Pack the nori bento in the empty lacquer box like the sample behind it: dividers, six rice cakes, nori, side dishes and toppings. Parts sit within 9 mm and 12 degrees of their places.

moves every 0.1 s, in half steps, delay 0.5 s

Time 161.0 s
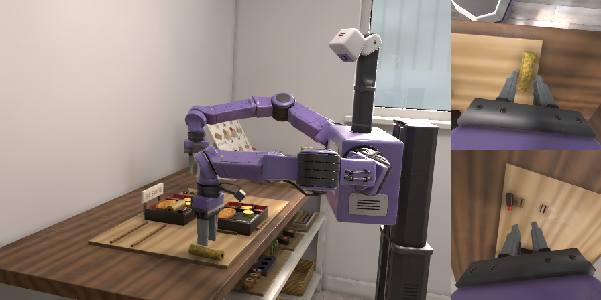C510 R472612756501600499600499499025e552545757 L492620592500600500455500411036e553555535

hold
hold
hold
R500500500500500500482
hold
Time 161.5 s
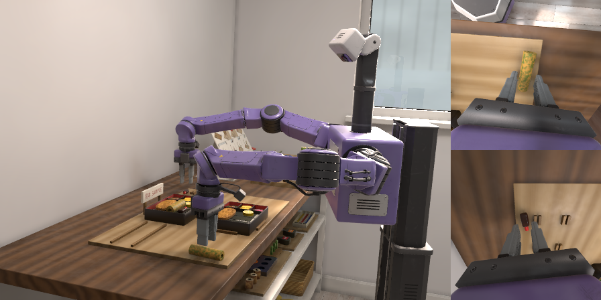C510 R466620763500600500599500483025e548551755 L492620592500600500455500411036e553555535

hold
hold
R500506500
R498518499
R496528499
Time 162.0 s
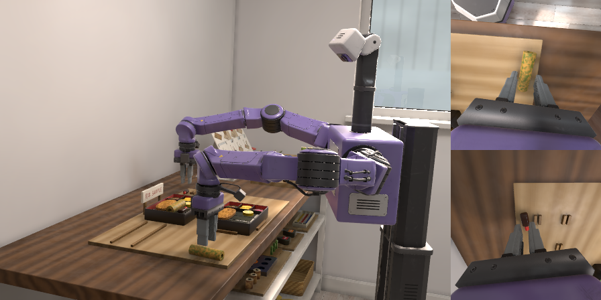C510 R466620763500600500599500483004e548551755 L492620592500600500455500411036e553555535

R496534499
R498532499
R502528499
R502518501
hold
R501502502
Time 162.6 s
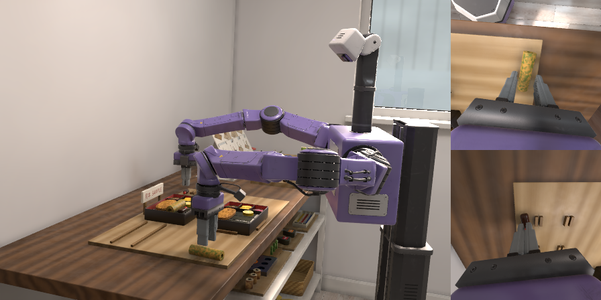C510 R465623762500600500599500483004e547553754 L492620592500600500455500411036e553555535

R504502507
R506502516
R510502523
R515502531
R516502533
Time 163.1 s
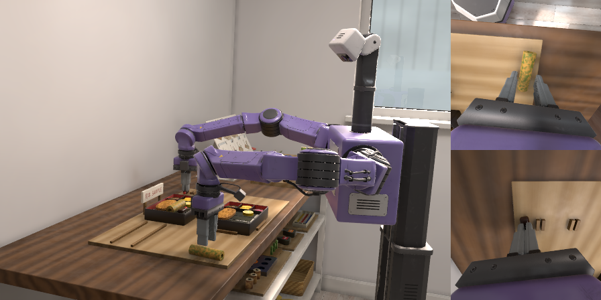C510 R466627762500600500599500483004e547555754 L492620592500600500455500411036e553555535

R514502533
R512502526
R508502519
hold
R501498504
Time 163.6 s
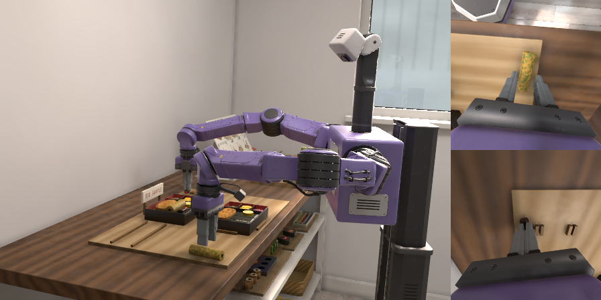C510 R467627766500600500599500483004e548554756 L492620592500600500455500411036e553555535

R499492502
R499482502
R499472504
R499466504500500500522
R499464504
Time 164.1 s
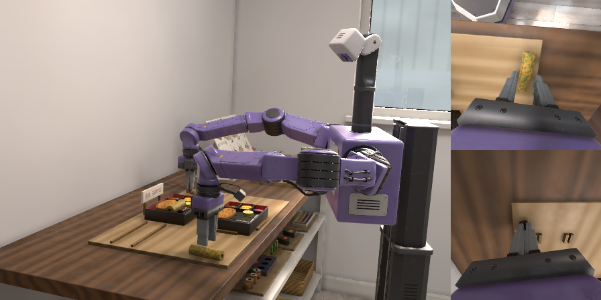C510 R469627770500600500599500483004e551554759 L492620592500600500455500411036e553555535

R499470502
hold
hold
hold
hold
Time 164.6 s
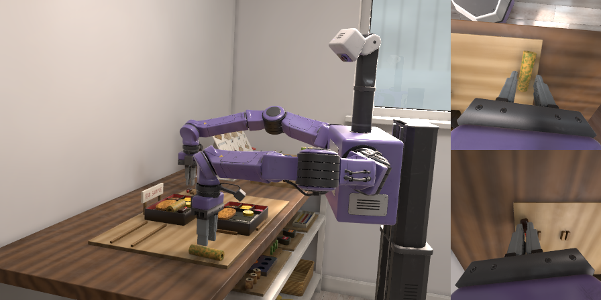C510 R469622771500600500599500483026e551552758 L492620592500600500455500411036e553555535

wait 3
R497514495500498500500
R496528493500496500500
R496542491
R497544495
R499538498
R500530500
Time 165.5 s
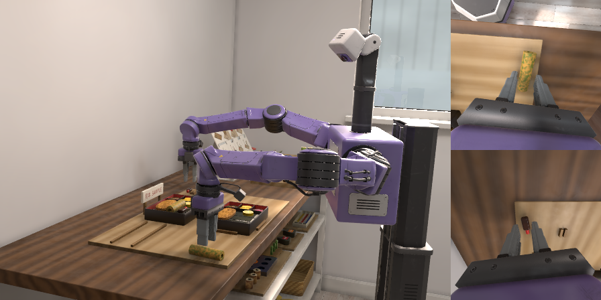C510 R469620771500600500599500483026e551551758 L492620592500600500455500411036e553555535

R500518500
hold
hold
hold
R502498501500498500497
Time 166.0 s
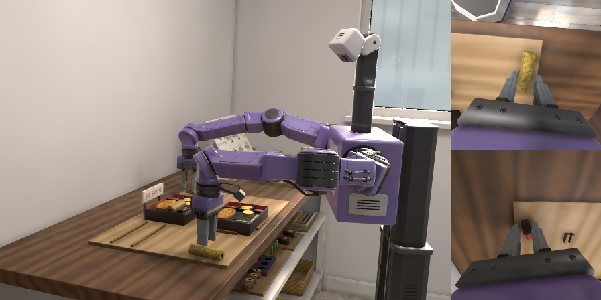C510 R468628770500600500599500485026e550555758 L492620592500600500455500411036e553555535

R500500500500498500496
hold
R500500500500500500497
hold
R500498500500500500497
hold
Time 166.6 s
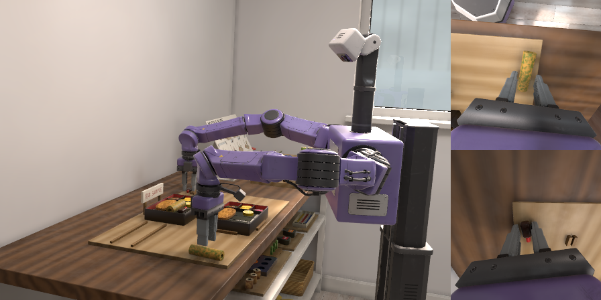C510 R469629770500600500599500485023e549556758 L492620592500600500455500411036e553555535

R500500500
R500500500500500500496
R500500500500500500509
hold
hold
hold
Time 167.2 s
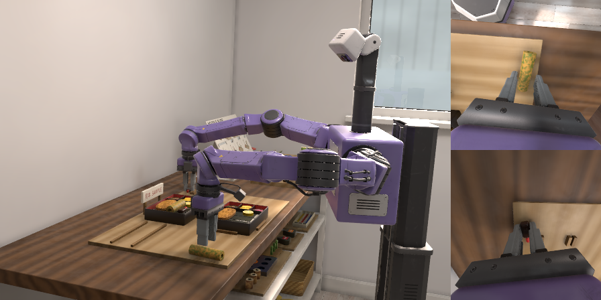C510 R468629770500600500599500486018e549556758 L492620592500600500455500411036e553555535

hold
R502482501 L500516500
R502460499 L502532501
R508424486500490500500 L502542499
R515402465500476500500 L502538499
R532408426500448500500 L501524498
R549436391500422500500 L500510500500500500497
R564468360501400498500 L500502500500500500496
R570488345499390498500
R572498337499384498500 L500500500500500500497
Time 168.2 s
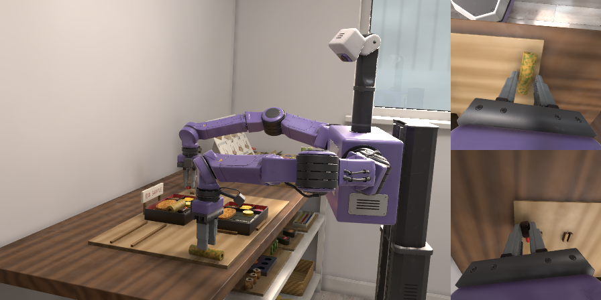C510 R469622769500600500599500488019e552550759 L492625592500600500455500411036e552557535

R574500335499384498500e514468493
R574502335498382499500 L500500500500500500497
R574500335498382499500
R572502335498382499500
R572502335499382498500
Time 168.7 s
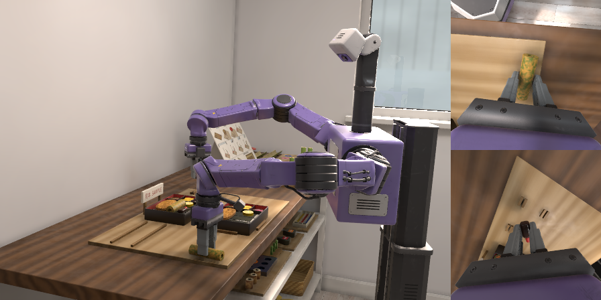C510 R480611744500600501588500547019e560539763 L492627592500600500455500411029e552557535

R573502333499382498500
R575502334499382498500
R575502334498382499500 L502500499
R575502334498382499500
R572500335498382499500
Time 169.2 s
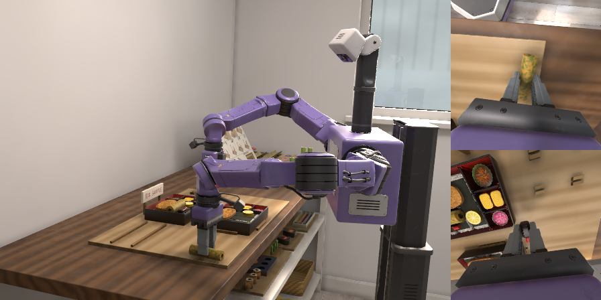C510 R493611714499600501530500595019e560535760 L492627592500600500455500411027e552557535

R569502340499388498500 L500500500
R560510365499404498500
R546522396499428498500
R529540437498456499500
R512554468498478499500
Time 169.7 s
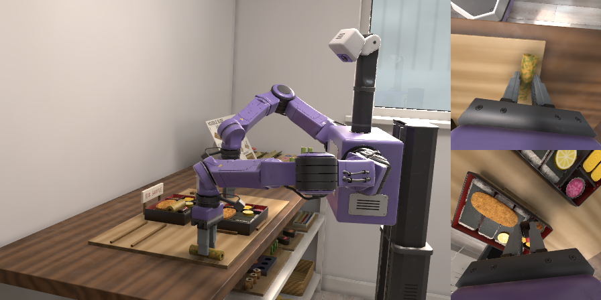C510 R510611676499600501441499581019e550531742 L492627592500600500455500411027e552557535

R505552489
R501542498498498499500
R500522500
hold
hold
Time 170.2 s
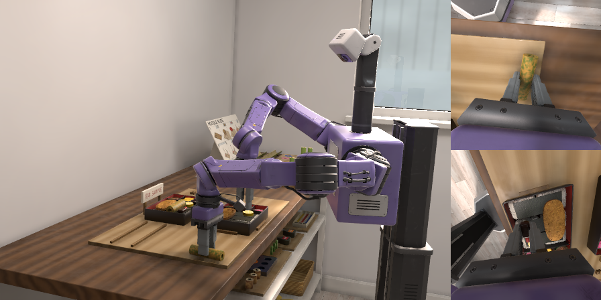C510 R520615653500600501407499536019e544533728 L492627592500600500455500411027e552557535

hold
R500500500
hold
hold
R500500500500500500510
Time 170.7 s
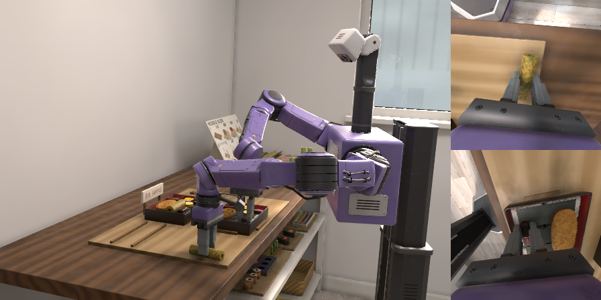C510 R520622652500600500406500534019e542536727 L492627592500600500455500411027e552557535

R500500500500500500504
R500490500
R500470500
R504436509 L500490500
R509404527 L501474502
R521398563500500500540e555446568 L506444518500510500500e499486504
R534420608500500500540 L517410546500528500500e493476511
R545454644500500500540 L530400584500554500500
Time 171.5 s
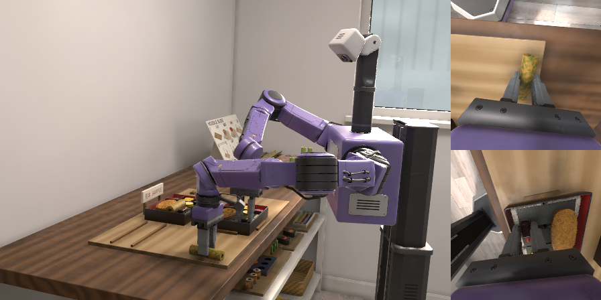C510 R520621652500600500406500534023e543535727 L492627592500600500455500411027e552557535

R551480668500500500531 L543420621500578500500
R553494677 L552452648498594499500e441470567
R555500678 L557480662498604499500e432482579
R554502673 L560494665500608500500e428492593
R555502669 L562500667502608501500e430498602
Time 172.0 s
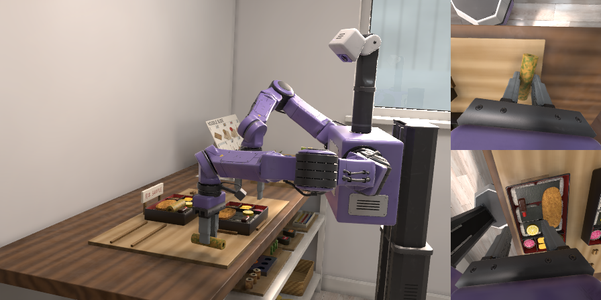C510 R524604664499600500406500535074e550527737 L493617596500600501447500415027e552555535

R548502647 L561500663502606501500e434506611
R539502612 L556500655500600500500e440508617
R525502569 L547506630500584500500e452518603
R512502534e526536517 L531516593502560499500e467520578
L517530552502536499500e480526544
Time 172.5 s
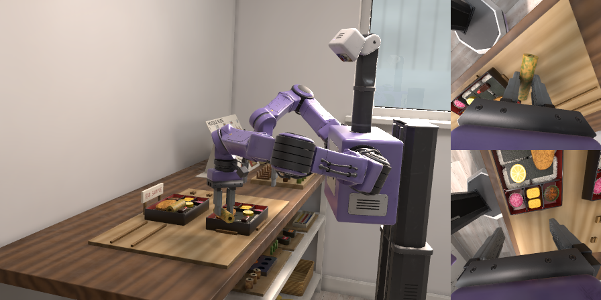C510 R535603704499600499406499535094e581535774 L506609630500600499403500477027e538549553

L507546522e488530522
L502552507e492532506
L502548501e496526501
L500532500e497522495
Le499512496
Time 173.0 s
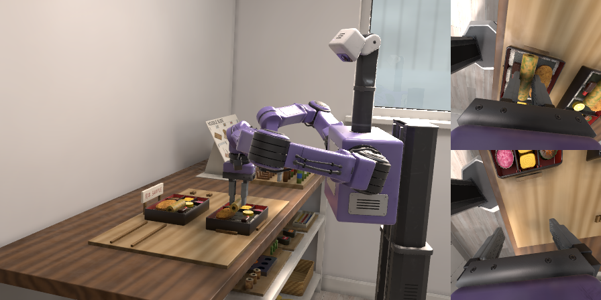C510 R541603719499600499406499534094e595547783 L515610655500600499405500530027e529551571

hold
hold
hold
hold
L501500502
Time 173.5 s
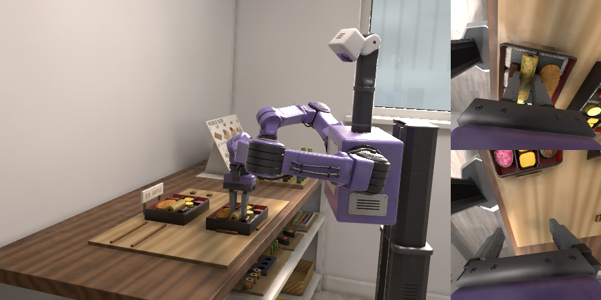C510 R541603719499600500406500535094e595548783 L515619657500600500406500535027e527557574

L503500505500500500504
hold
L501496502
L500484500
L501466498
L498438491
L493416478e516454479
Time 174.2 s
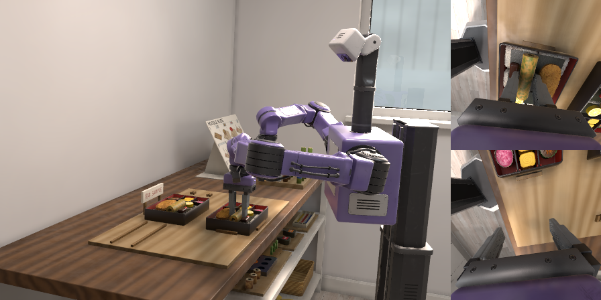C510 R541603719499600500406500535094e595548783 L515620657500600500406500535031e527557574

L483418446e523464450
L473436412500500500540e530482425
L465466381500500500540e541498399
L459484363500500500540e546516394
L458498359498500499523
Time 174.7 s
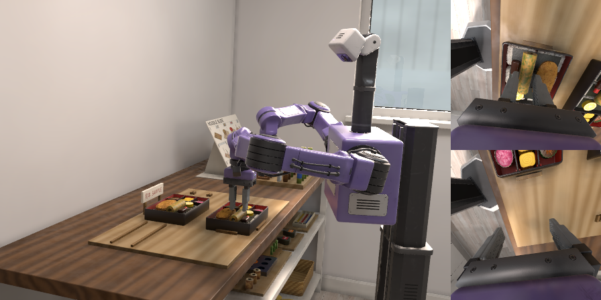C510 R541603719500600500406500535094e595548783 L515611656500600500406500535031e528552573

L460500370
L469502397498500499500
L478502428
L488502460
hold
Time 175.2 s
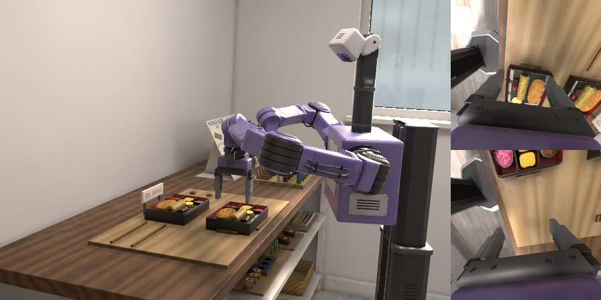C510 R541603719499600500406500535094e595548783 L508602633500600501406500534094e536552554

hold
hold
hold
hold
hold
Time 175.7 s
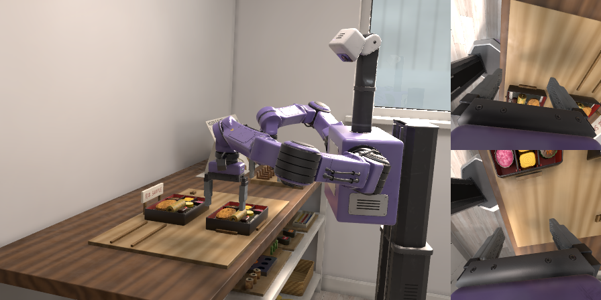C510 R541603719499600500406500535094e595548783 L504603618500600500406500535094e543554545

hold
hold
hold
hold
hold
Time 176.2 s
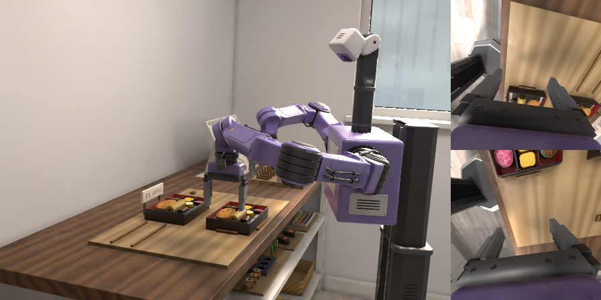C510 R541603719499600500406500535094e595548783 L503603618500600500406500534094e543554544

hold
hold
hold
hold
hold
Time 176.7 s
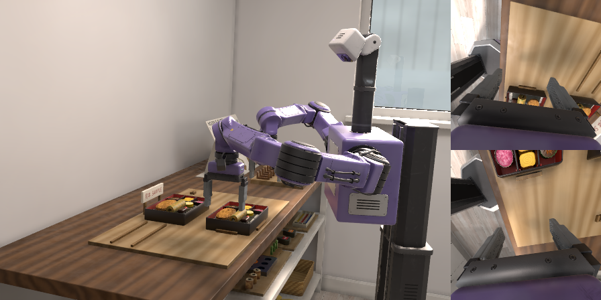C510 R541603719499600500406500535094e595548783 L503603618500600500406500534094e543554544

done
